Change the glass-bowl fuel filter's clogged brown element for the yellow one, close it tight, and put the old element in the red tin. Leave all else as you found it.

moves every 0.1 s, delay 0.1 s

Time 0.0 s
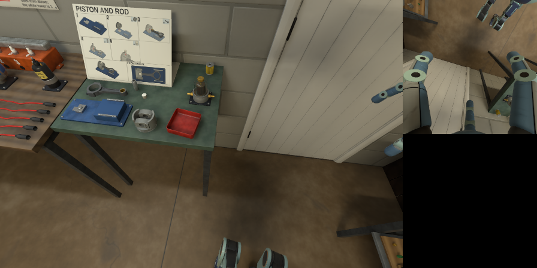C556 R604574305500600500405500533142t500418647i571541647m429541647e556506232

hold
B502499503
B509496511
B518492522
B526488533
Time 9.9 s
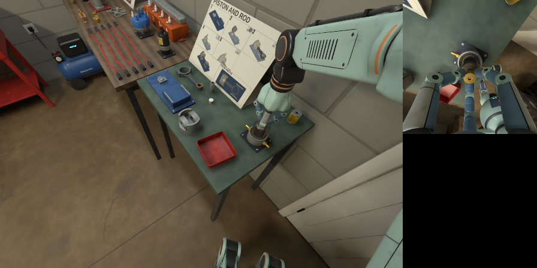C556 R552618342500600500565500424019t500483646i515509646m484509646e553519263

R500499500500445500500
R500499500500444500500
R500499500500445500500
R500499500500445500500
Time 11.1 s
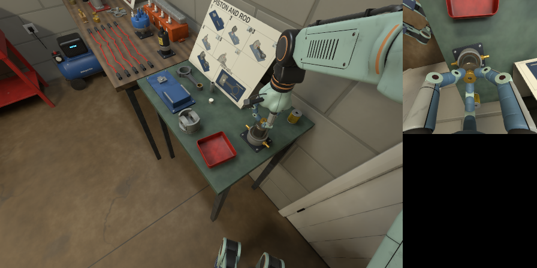C556 R548620344500600500494500600019t500483646i515508646m485509646e550521264

R500499500500446500500
R500499501500444499500
R500499501500444499500
R500499500500444500500
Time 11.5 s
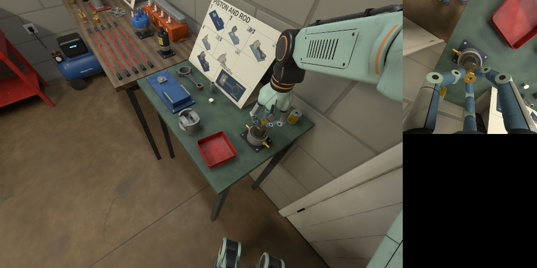C556 R548620344500600500423500564019t500482646i515508646m485509646e549521264

R500499500500445500500
R500499501500445500500
R500499501500445500500
R500499500500445500500
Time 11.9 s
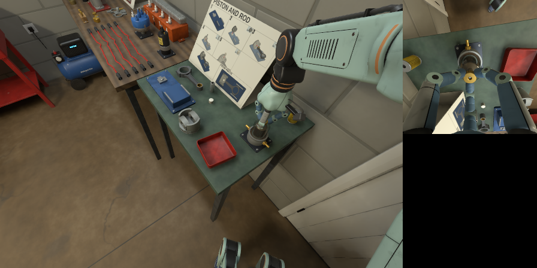C556 R548620344500600500401500487019t500483646i516508646m485509646e550521264

R500499500500445500500
R500499500500444500500
R500499500500445500500
R500499500500457500500
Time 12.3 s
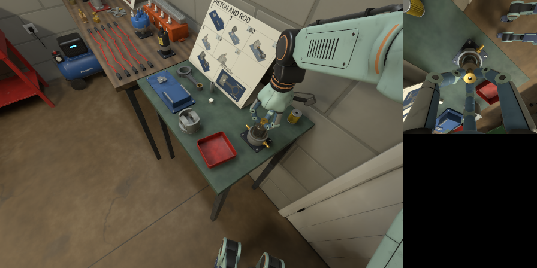C556 R552618342500600500444500417019t500483646i515508646m485509646e553519263

R500499500500480500500
hold
hold
hold
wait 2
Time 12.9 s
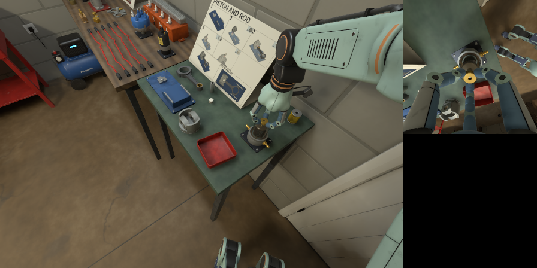C556 R552618342500600500459500409019t500483646i515508646m485509646e553519263

R500498500
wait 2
Rt500510495i486493493m514492493
Rt500499500i499500500m501500500
Rt500498500i502501500m498501500
Rt500496500i503502500m497502500
Rt500497500i503502499m497501499
hold
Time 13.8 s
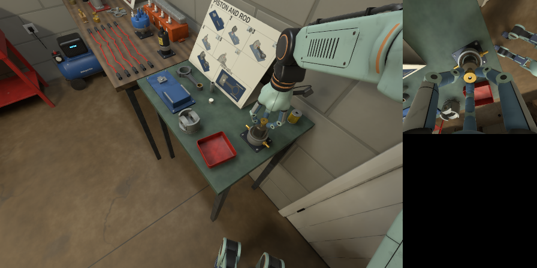C556 R548619344500600500459500409026t500479646i518510647m482511647e550521264

Ri502501500m498501500
Rt500499500m498501500
R500500500500512500500t500499500
R500500500500534500500t500499500i501501500
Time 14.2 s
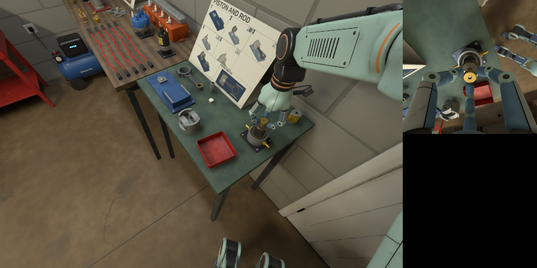C556 R548619344500600500453500412030t500477646i520511646m480512646e550521264

R500500500500550500500t500499500
R500500500500555500500
R500500500500555500500
R500500500500554500500
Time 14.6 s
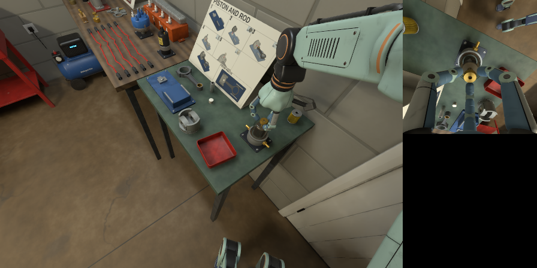C556 R548619344500600500404500471032t500476646i521512646m479512646e550521264

R500500500500554500500
R500500500500555500500
R500500500500555500500
R500501500500555500500
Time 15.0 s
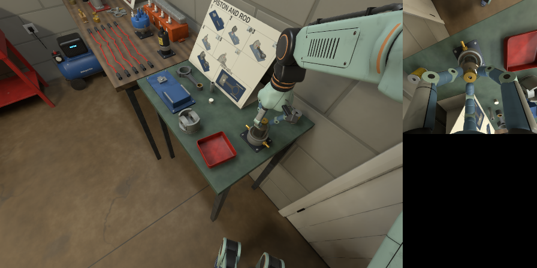C556 R548619344500600500414500551032t500476646i521512646m479512646e550521264

R500501500500555500500
R500500500500555500500
R500500500500554500500
R500500500500555500500
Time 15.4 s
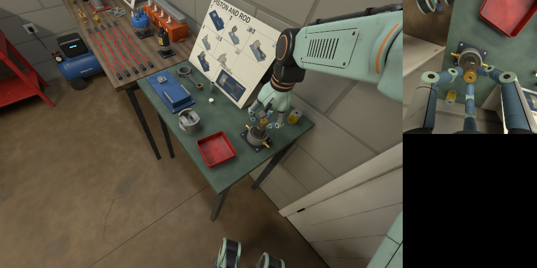C556 R548619344500600500479500598032t500476646i521512646m479512646e550521264

R500500500500555500500
R500500500500555500500
R500500500501555500500
R500500500501556500500
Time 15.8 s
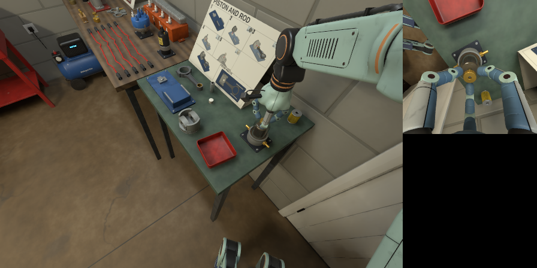C556 R548619344500600500558500582032t500476646i521512646m479512646e549521264

R500500500500556501500
R500500500500554501500
R500500500500554500500
R500500500500555500500
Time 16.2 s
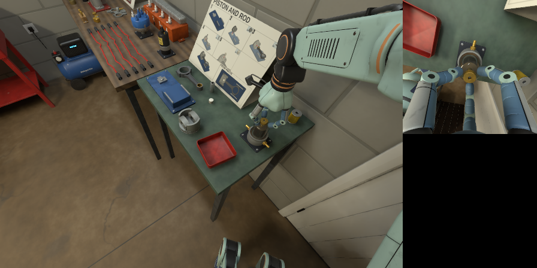C556 R548619344500600500599500511032t500476646i521512646m479512646e550521264

R500500500500555500500
R500500500500554500500
R500500500500554500500
R500500500500554500500
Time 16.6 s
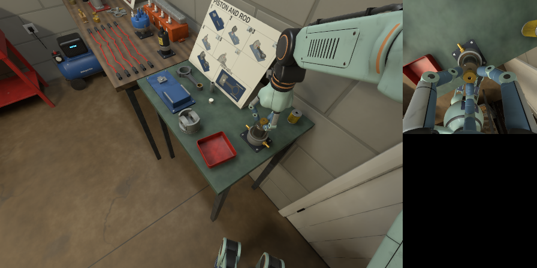C556 R548619344500600500576500435032t500476646i521512646m479512646e550521264

R500500500500543500500
R500500500500520500500
R500500500500505500500
hold
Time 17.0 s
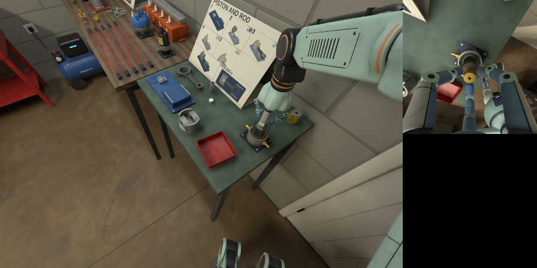C556 R548619344500600500545500410032t500476646i521512646m479512646e550521264

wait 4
R500501500
hold
hold
hold
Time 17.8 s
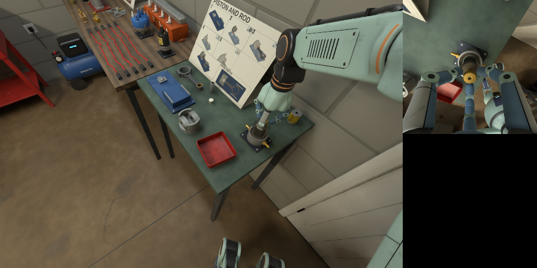C556 R548620344500600500545500411032t500476646i521512646m479512646e550521264

Rt500504500i496498500m504498500
hold
Rt500504500m504498500
Rt500504500i496498500m504498500
Rt500504500i496498500m504497500
Rt500499500i496498500m500499500
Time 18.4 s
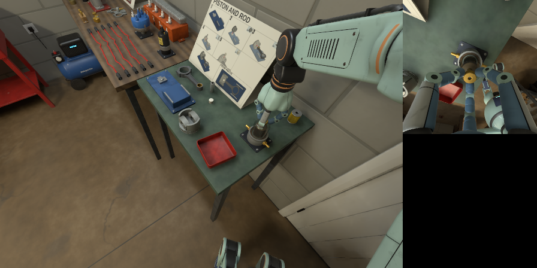C556 R548619344500600500545500411023t500480647i516510647m483510647e550521264

Rt500507497i491495495m510494495
Rt500515492i482489488m519489488
Rt500516492i481489488m520489488
Rt500514493i483490490
R500499500500488500500m518489489
R500499500500466500500
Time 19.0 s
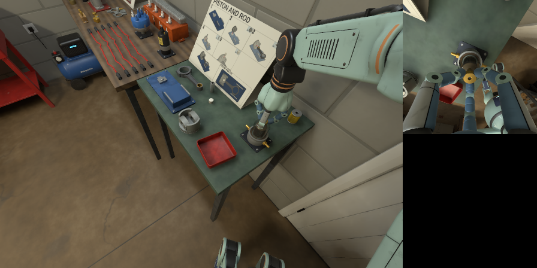C556 R552618342500600500547500412020t500482646i515509646m485509646e553519263

R500499500500450500500
R500499500500445500500t500515493i482489489m520490488
R500499500500445500500t500517491i480487487m522488486
R500499500500445500500t500519490i478486485m525487484
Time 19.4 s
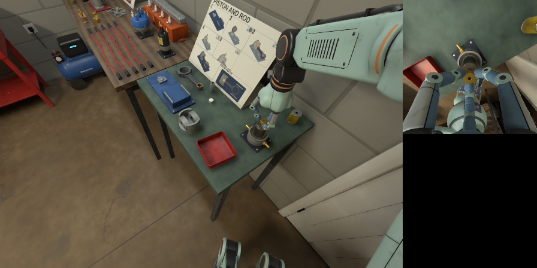C556 R552618342500600500594500465019t500482646i515509646m484508646e553519263

R500499500500444500500t500520489i477485484m526486483
R500499500500445500500
R500499500500446500500
R500499500500445500500
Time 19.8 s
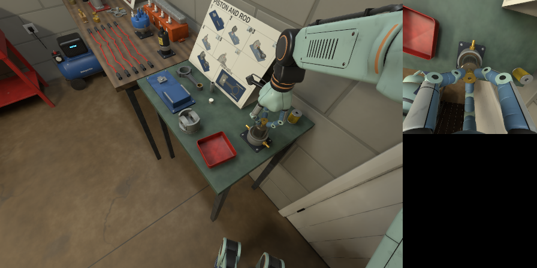C556 R552618342500600500589500546019t500482646i515509646m484508646e553519263

R500499500500444500500
R500499500500444500500
R500499500500445500500
R500499500500444500500
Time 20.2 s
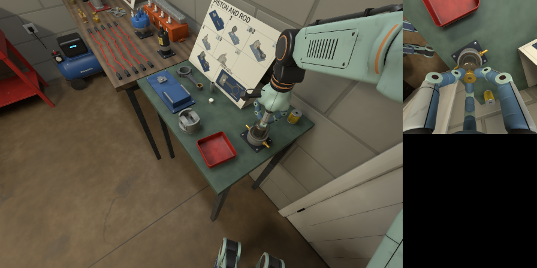C556 R552618342500600500526500596019t500482646i515509646m485508646e553519263

R500499500500444500500
R500499500500444500500
R500499500500446500500
R500499500500444500500
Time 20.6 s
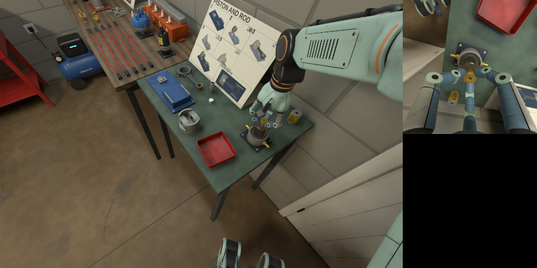C556 R548620344500600500446500584019t500482646i515509646m485508646e550521264

R500499500500445500500
R500499500500445500500
R500499500500445500500
R500499500500445500500
